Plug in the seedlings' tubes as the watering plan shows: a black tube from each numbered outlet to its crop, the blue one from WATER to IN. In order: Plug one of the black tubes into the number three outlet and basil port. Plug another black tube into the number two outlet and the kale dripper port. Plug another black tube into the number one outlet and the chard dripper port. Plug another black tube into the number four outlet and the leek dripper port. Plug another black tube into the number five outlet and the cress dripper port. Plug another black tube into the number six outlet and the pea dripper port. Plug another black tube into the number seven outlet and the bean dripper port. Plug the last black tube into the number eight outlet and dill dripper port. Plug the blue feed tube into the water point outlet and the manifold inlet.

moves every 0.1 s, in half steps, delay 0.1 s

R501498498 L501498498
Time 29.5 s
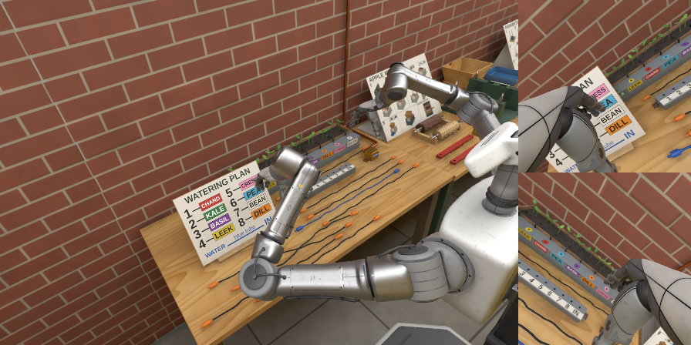C537 R590685547500600500442500582104t509490633i525612635m507613635r489613631e687664525 L492696473500600500558500418104t509510633i525388635m507387635r489387631e479692381

Li499500500m500502500
Li497500500m499521498r499511501
Li494500500m498547484r499545493
Li493500500m500558458r500563468
Lm501541454r501553444
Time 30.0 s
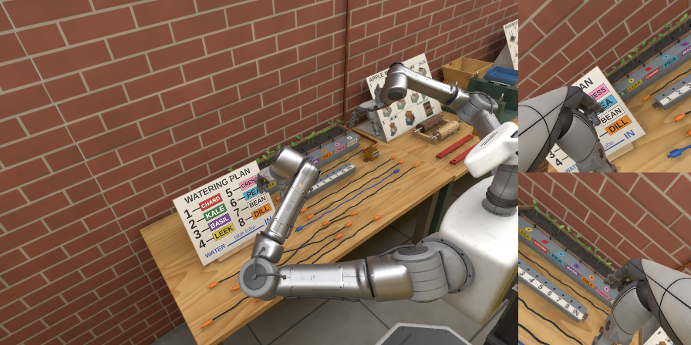C537 R590685547500600500442500582104t509490633i525612635m507613635r489613631e687664525 L492696473500600500558500418082t509510633i519388634m505436617r487433622e479692381

Lm502517467r502524450
hold
Lm500501493r500500492
Lr500500498
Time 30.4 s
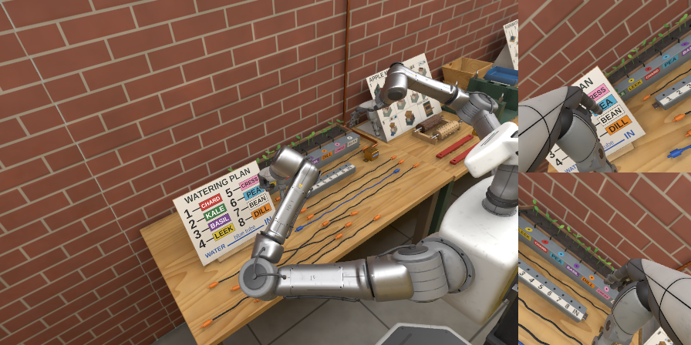C537 R590685547500600500442500582104t509490633i525612635m507613635r489613631e687664525 L492696473500600500558500418073t509510633i517389635m507453584r489457573e479692381

Ri499500500m500498500 Lm500500497
Ri497500500m499479498r500489501
Ri494500500m498453484r499455493
Ri493500499m500442458r499437468
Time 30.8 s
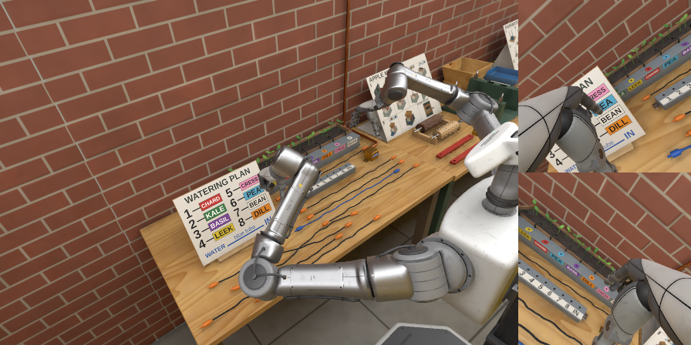C537 R590685547500600500442500582099t509490633i523612635m506599634r489606632e687664525 L492696473500600500558500418073t509510633i517389635m507453581r489457572e479692381

Rm501459454r500447443
Rm502483467r501476450
Rr501495477
Rm500499493r501499493
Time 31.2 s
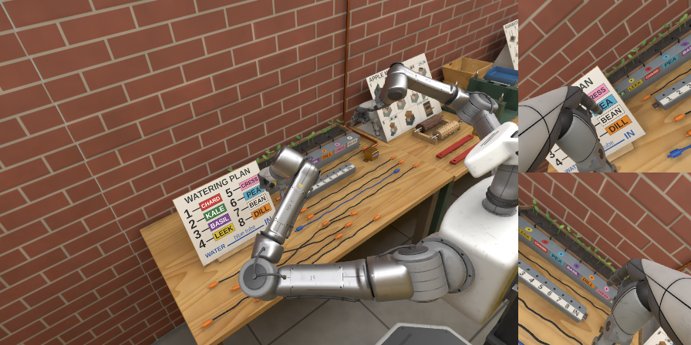C537 R590685547500600500442500582074t509490633i517612634m506547586r489543576e687664525 L492696473500600500558500418073t509510633i517389635m507453581r489457572e479692381

Rr500500497
Rm500500497
R500488497e496494502 L500488497e502492501
R500474497e496480502 L500476497e502478501
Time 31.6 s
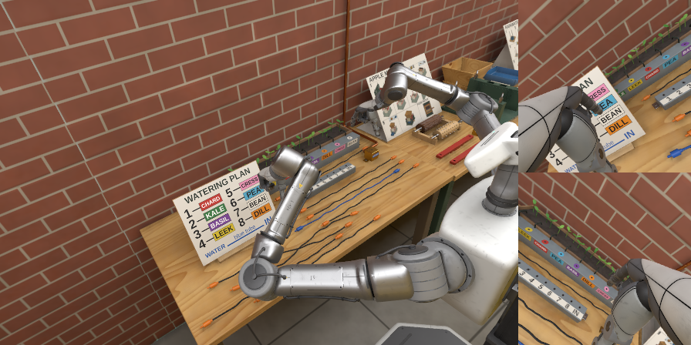C537 R590684547500600500442500582073t509490633i517612634m507547581r489543572e687663525 L492695473500600500558500418073t509510633i517389635m507453581r489457572e479692381

R503462497e497464500 L503462497e500464503
R503454497e497458500 L503452497e501458506
R501442498e493454502 L501440498e499450507
R501446498e493456502 L501448498e501452506
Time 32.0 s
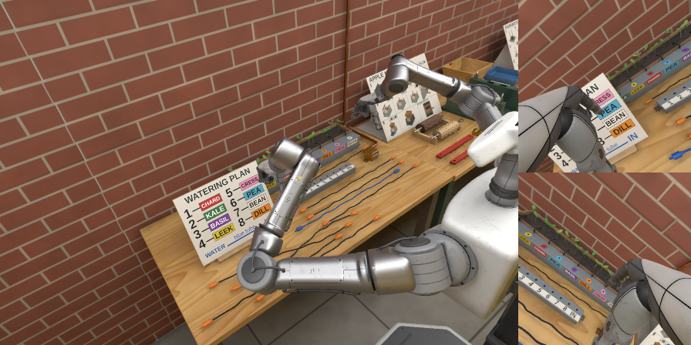C537 R590675547500600500442500582073t509490633i517612634m507547581r489543572e687654525 L492685473500600500558500418073t509510633i517389635m507453581r489457572e479682382

R500452497e494458501 L501454498e500456503
R500458497e496462502 L501460498e500462503
R503462497e497466500 L500462497e502466501
R503460497e497464500 L501458498e502462501
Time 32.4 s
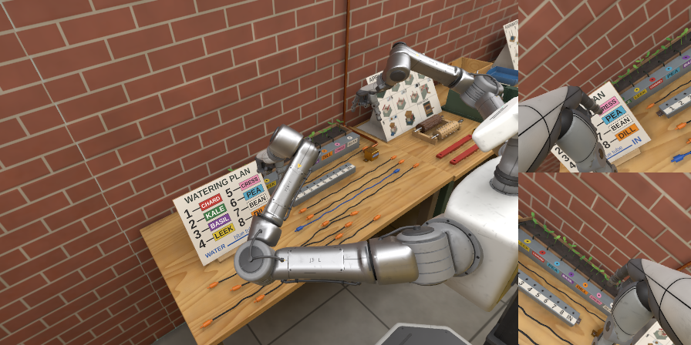C537 R590666547500600500442500582073t509490633i517612634m507547581r489543572e686647525 L492677473500600500558500418073t509510633i517389635m507453581r489457572e478675382

R501454498e496456502 L503452497e500456503
R500454497e494458501 L503454497e500458503
R500458497e494464501 L501460498e500464503
R500464497e496468502 L501464498e500468503
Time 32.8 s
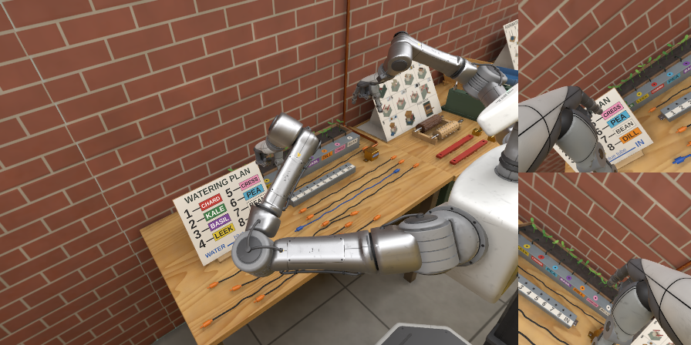C537 R590656547500600500442500582073t509490633i517612634m507547581r489543572e686636525 L492667473500600500558500418073t509510633i517389635m507453581r489457572e478664382

R501468498e497470500 L500468497e502470501
R503476497e499474502 L501474498e501474498
R503486497e499486502 Le503486503
hold
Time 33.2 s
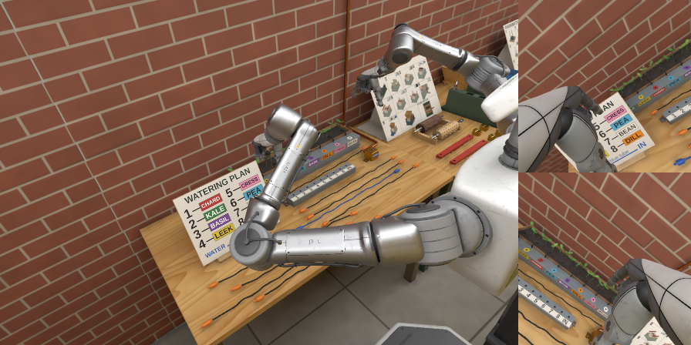C537 R590651547500600500442500582073t509490633i517612634m507547581r489543572e687630525 L492662473500600500558500418073t509510633i517389635m507453581r489457572e479659382

L500500497
hold
hold
hold
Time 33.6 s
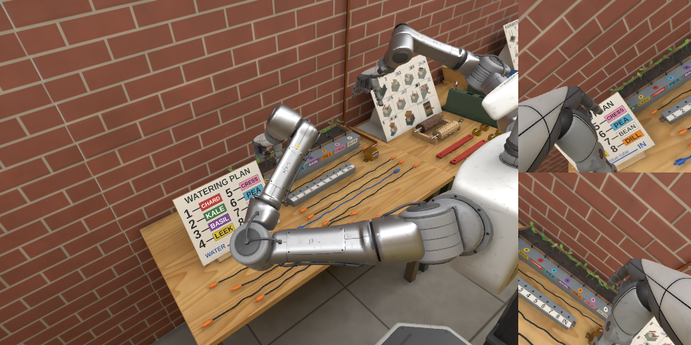C537 R590652547500600500442500582073t509490633i517612634m507547581r489543572e687630525 L492662473500600500558500418073t509510633i517389635m507453581r489457572e479659381

B504500499
B513498496
B525497492
B534496489
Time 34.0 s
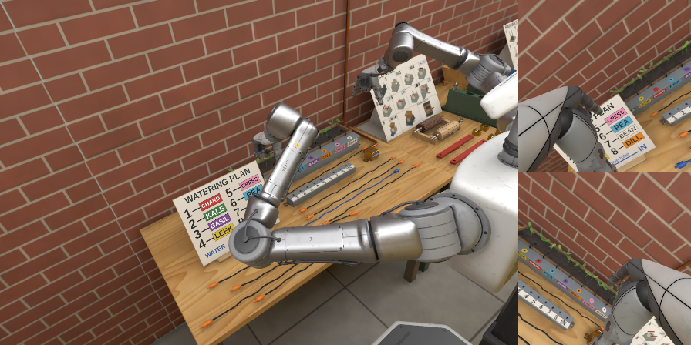C537 R590651551500600500443500582073t509490633i517612634m507547581r489543572e686631529 L491662478500600500557500418073t509510633i517389635m507453581r489457572e476659388

B538495488
B535496489
B526497492
B514498495
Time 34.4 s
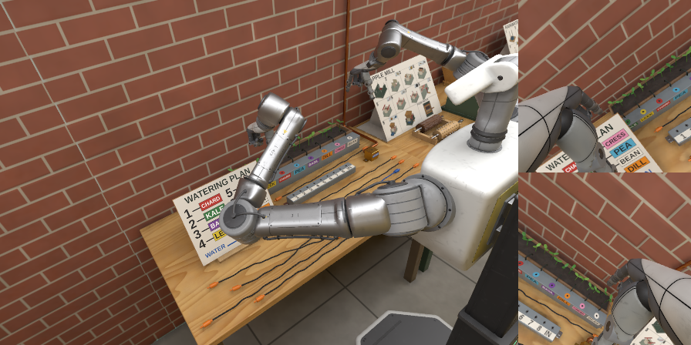C537 R587653567500600499446501584073t509490633i517612634m507547581r489543572e684631538 L486663497500600499554499416073t509510633i517389635m507453581r489457572e471659403

hold
hold
hold
hold
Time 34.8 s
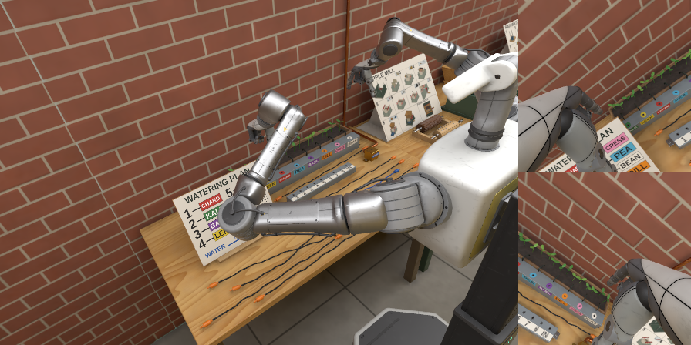C537 R589651566500600500446500584073t509490633i517612634m507547581r489543572e684630540 L487662497500600500554500416073t509510633i517389635m507453581r489457572e469659407

hold
hold
hold
hold
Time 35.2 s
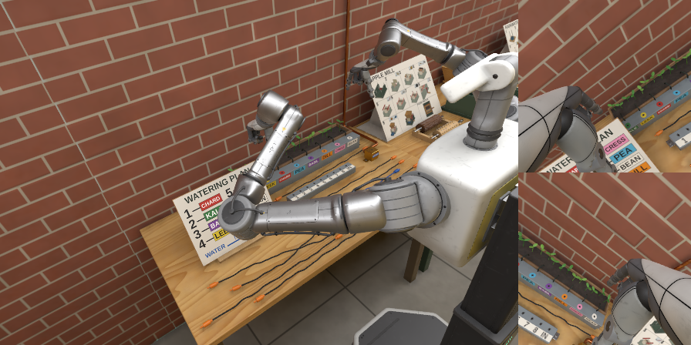C537 R588652568500600500446500584073t509490633i517612634m507547581r489543572e684630540 L487662498500600500554500416073t509510633i517389635m507453581r489457572e469659407

hold
hold
hold
R499500494498500503500
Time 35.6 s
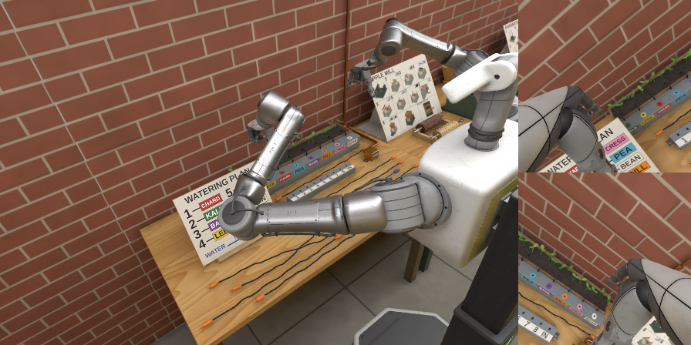C537 R588652567500600500446500584073t509490633i517612634m507547581r489543572e684630540 L487662498500600500554500416073t509510633i517389635m507453581r489457572e469659407

R494502485491502508500
R486506472484504515500
R478510459476506522500e506514499
R472510447466508529500e508522499
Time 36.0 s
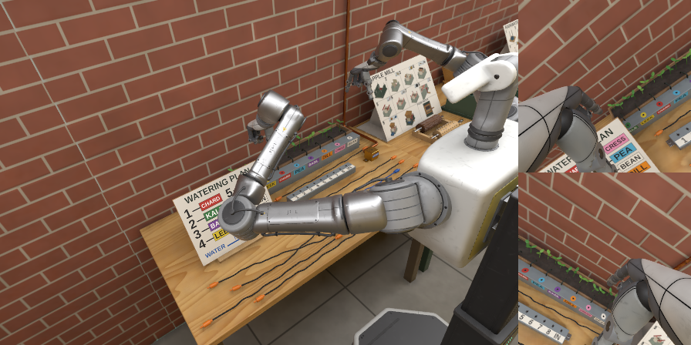C537 R585653563492599491448503585073t509490633i517612634m507547581r489543572e684632540 L487662498500600500554500416073t509510633i517389635m507453581r489457572e469659407

R471506436455512536500e515530496
R468500426444516541500e516534495
R468488419430520543500e516540495
R471472416416526545500e520548493
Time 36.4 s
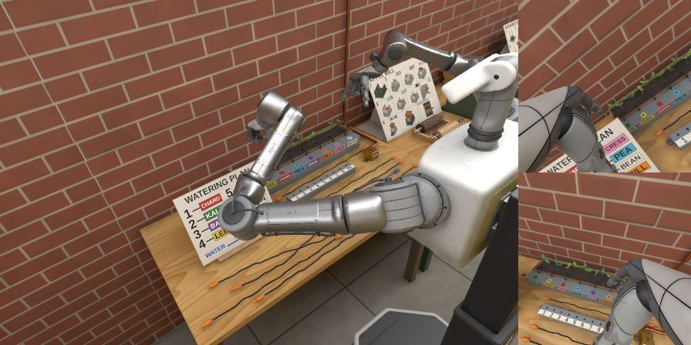C537 R576652545460580455454525585073t509490633i517612634m507547581r489543572e689639539 L487662498500600500554500416073t509510633i517389635m507453581r489457572e469659407

R476456422404530545500e523550490
R483438432392534544500e528550486
R494424451378538539500e530552483
R507416478365540534500e533556480
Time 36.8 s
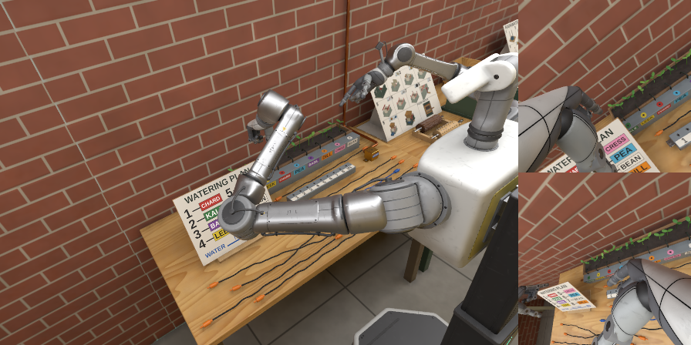C537 R571638530429515432459570558074t509490633i517612634m507547581r489543572e696649536 L487662498500600500554500416073t509510633i517389635m507453581r489457572e469659407

R517412508353538530500e539556474
R528420539344536525500e539556472
R540438570336534519500e542558467
R549466594331530516500e538554466
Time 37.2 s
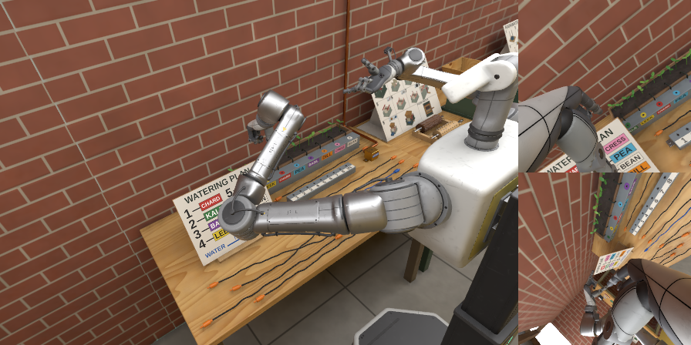C537 R576618540418446482451583474074t509490633i517612634m507547581r489543572e705658530 L487662498500600500554500416073t509510633i517389635m507453581r489457572e469659407

R556496612326526515500e538554463
R561530618324522515500e540552460
R565564614322518517500e538546459
R566594602326518519500
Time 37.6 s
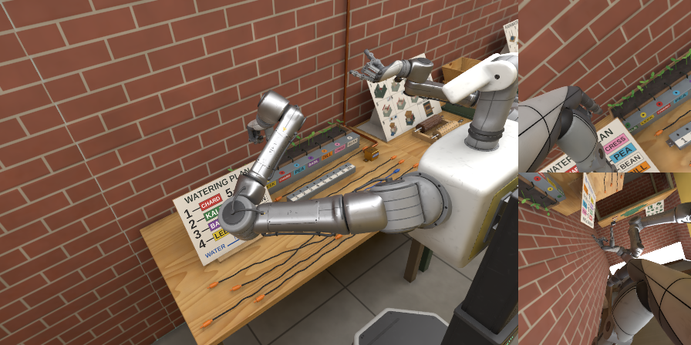C537 R589624568425471560438499422074t509490633i517612634m507547581r489543572e715666522 L487662498500600500554500416073t509510633i517389635m507453581r489457572e469659407

R566616585330518520500
R565632566336520519500
R564642545343524520500
R562644524354528518500
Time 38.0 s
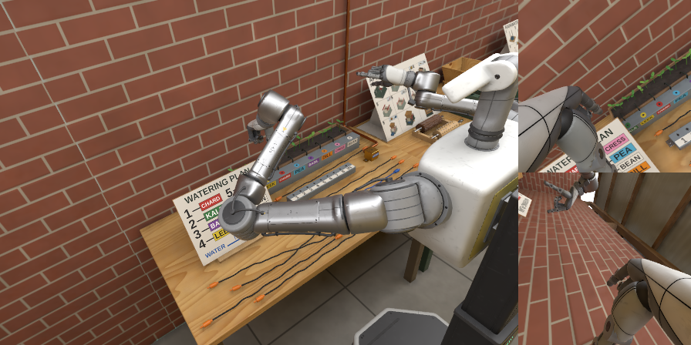C537 R603655583433544560437424485074t509490633i517612634m507547581r489543572e724672512 L487662498500600500554500416073t509510633i517389635m507453581r489457572e469659407

R561642506362530517500
R557632490375530514500
R551620478387530510500e520516470
R546606469401530506500e515516474
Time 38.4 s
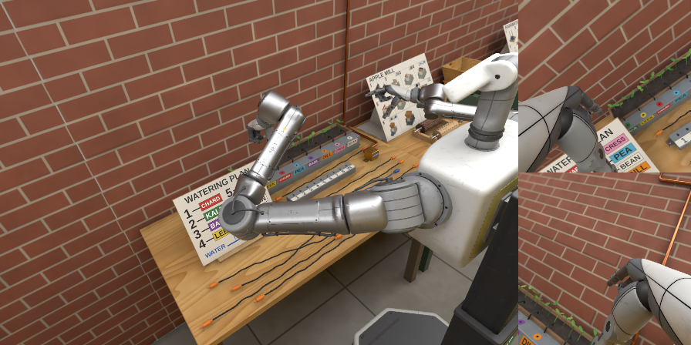C537 R613682582434572520449437559074t509490633i517612634m507547581r489543572e729674506 L487662498500600500554500416073t509510633i517389635m507453581r489457572e469659407

R540590463414528501500e512512477
R534574461428524499500e510504483
R526556465443518500500e508502489
R520540473458514499500e505502494
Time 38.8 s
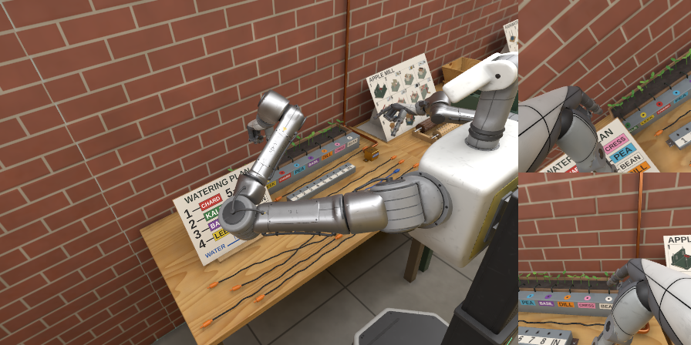C537 R622702572432572485466488593074t509490633i517612634m507547581r489543572e733677499 L487662498500600500554500416073t509510633i517389635m507453581r489457572e469659407

R514524481474510498500
R507510488487504498500
hold
R500498497
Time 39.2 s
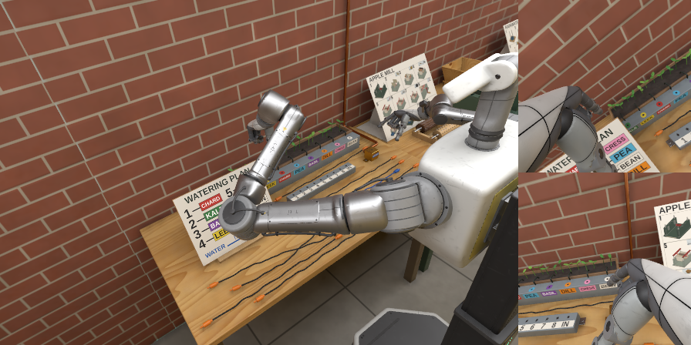C537 R624705570432570479471500596074t509490633i517612634m507547581r489543572e734677498 L487662498500600500554500416073t509510633i517389635m507453581r489457572e469659407

hold
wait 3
R501496496
hold
R500496497
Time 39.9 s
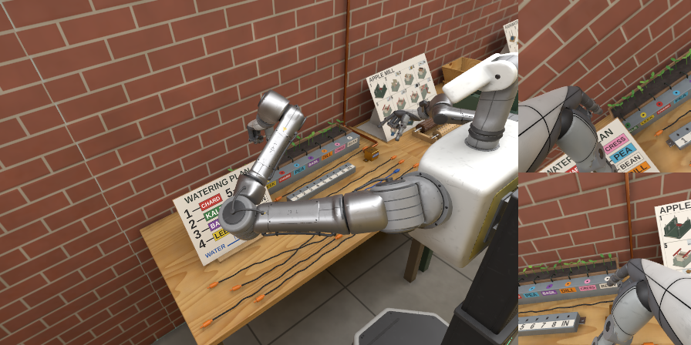C537 R624705569432571479470500596074t509490633i517612634m507547581r489543572e734676498 L487662498500600500554500416073t509510633i517389635m507453581r489457572e469659407

hold
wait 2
R498500499t501505501i500491502 L502508501499500502500t501495501i499504501e498496499
R495502504t501509501i499487502 L504520505498502506500t501491501i499507501e499490502
R491504508t502511500i500486501 L507536510494504511500t502489500i500509500e499490504
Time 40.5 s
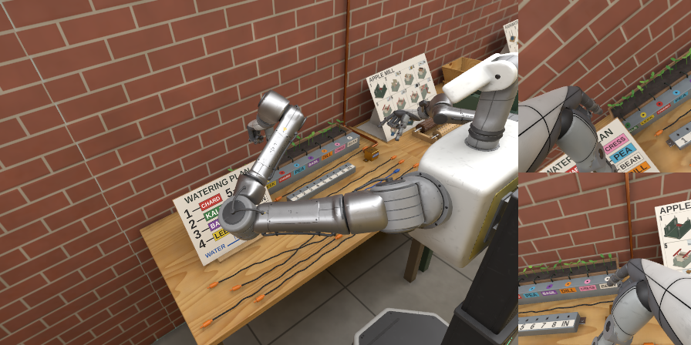C537 R624705570432571479470500596071t509491633i517610634m507547581r489543572e734676498 L487663498500600499554500416071t509509633i517391635m507453581r489457572e469659407

R487508510t502510500i500489498 L510552517494504515500t502490500i500506499e505504514
R484510515t502510499i500490495 L511570526491504518500t502490499i500504498e512522527
R480514520t502510496i500490492 L513584532490506520500t502490496i500505499e518532536
R476516525t503510492i500490490 L515590536490506520500t502490492i500508496
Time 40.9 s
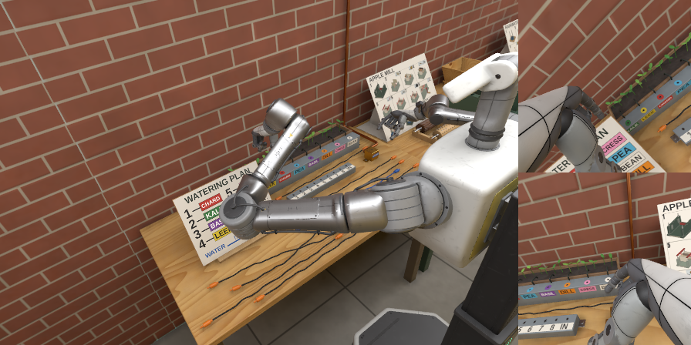C537 R621708573432571479470500595046t511507633i516590632m507547581r489543572e730680502 L488677503487599493551500414050t511493633i516402635m507453581r489457572e471661412

R474520528t502510490i500491493 L514592538492506521500t503490490i500510493
R470520530t502509492i500491496 L513592540492506521500t502491492i500510490
R468522533t502510496i501490499 L513592540490506523500t502490496i500509492
R466524535i501495500 L514592541489506524500i500509495
